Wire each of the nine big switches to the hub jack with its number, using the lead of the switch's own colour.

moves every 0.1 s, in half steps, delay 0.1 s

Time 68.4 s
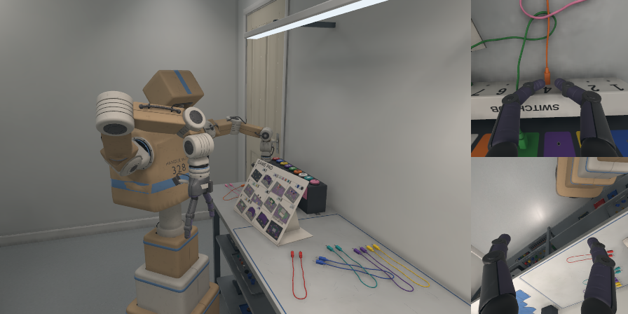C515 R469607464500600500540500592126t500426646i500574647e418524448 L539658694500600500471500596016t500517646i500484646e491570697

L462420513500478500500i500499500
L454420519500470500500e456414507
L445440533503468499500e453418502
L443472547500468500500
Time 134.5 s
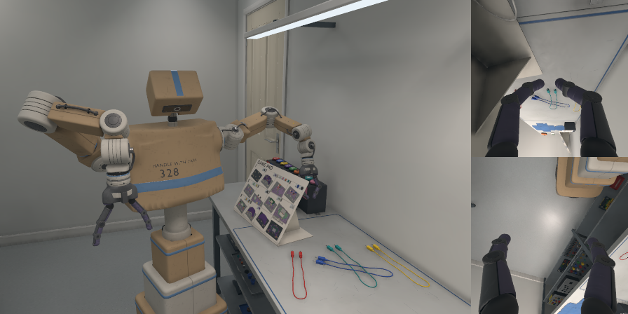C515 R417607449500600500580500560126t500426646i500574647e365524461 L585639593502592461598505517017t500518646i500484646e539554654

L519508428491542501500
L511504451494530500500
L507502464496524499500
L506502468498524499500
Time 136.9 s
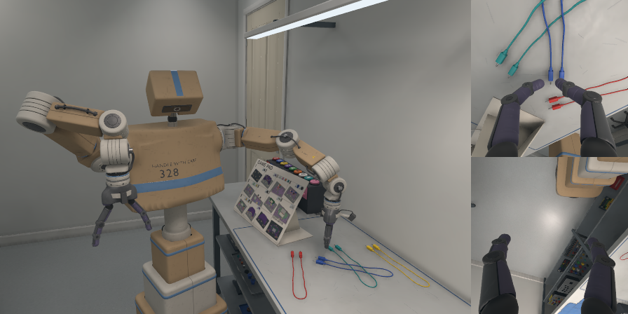C515 R416608449500600500580500560126t500426646i500574647e364524461 L582656518497600501457499410017t500518646i500484646e549567558

Le495508494
hold
hold
L497496503
L497498503
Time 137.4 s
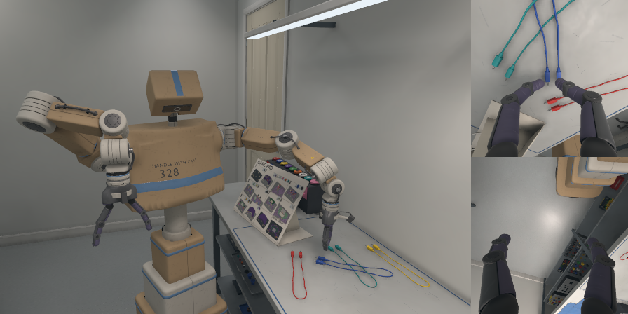C515 R416608449500600500580500560126t500426646i500574647e364524461 L581656517499600500454500411017t500518646i500484646e548568557

L496506507
L492516512
L489526515501500498500
L488536517499500497500
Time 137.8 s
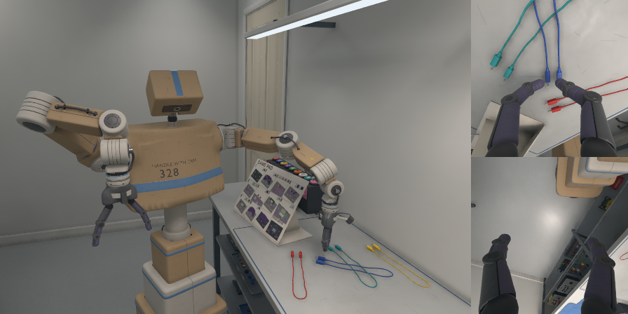C515 R416608449500600500580500560126t500426646i500574647e364524461 L581658517498600500455500411017t500518646i500484646e549569558

L489540515
L493538510
L494532506
L496524505501500498500
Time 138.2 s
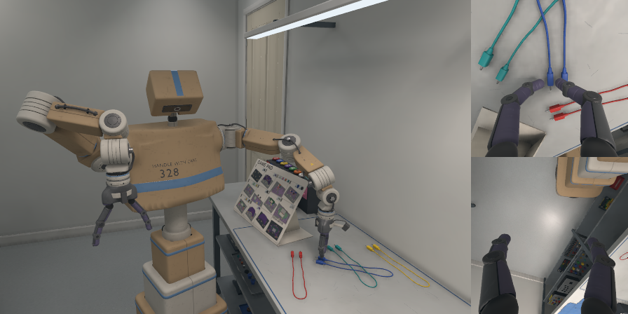C515 R416608449500600500580500560126t500426646i500574647e364524461 L579667520499600500454500411017t500518646i500484646e551573561

L497514503
L497506503
hold
hold
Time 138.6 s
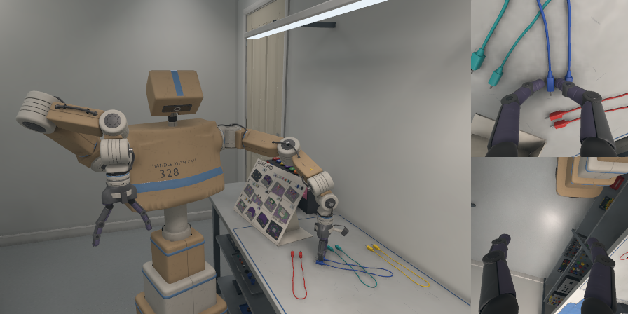C515 R416608449500600500580500560126t500426646i500574647e364524461 L579671520500600500454500411017t500517646i500484646e550576560

Lt500498501i500502501
Lt500496501i500504501
hold
Lt500494500i500506500
Lt500487495i500518492
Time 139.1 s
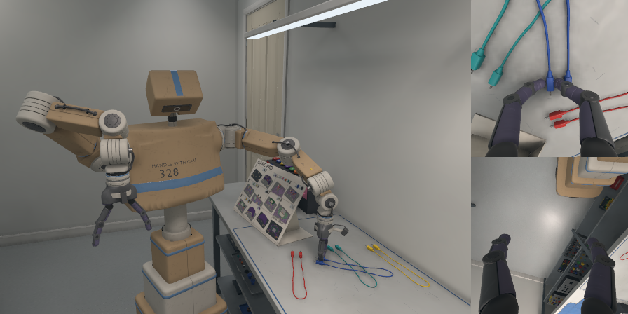C515 R416608449500600500580500560126t500426646i500574647e364524461 L579671520500600500454500411012t500515646i500486647e550576560

Lt500475486i500535478
L498502506t500479488i500531481
Lt500480489i500529483
Lt500478489i500532481
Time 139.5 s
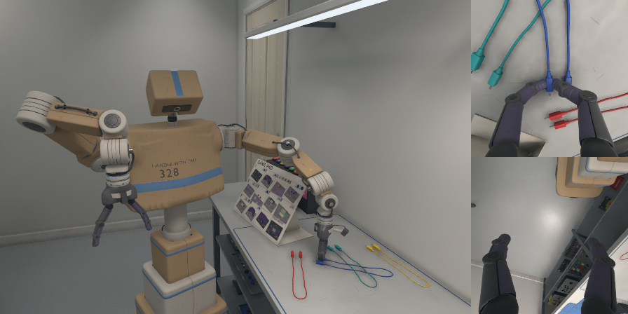C515 R416608449500600500580500560126t500426646i500574647e364524461 L579671520500600500454500411005t500511645i500489646e550576560

Lt500477488i500534479
Lt500477487
Lt500475486i500537476
L492486506t500465475i500549458
L485470508t500463474i500550456
L463454509500498500500t500463473
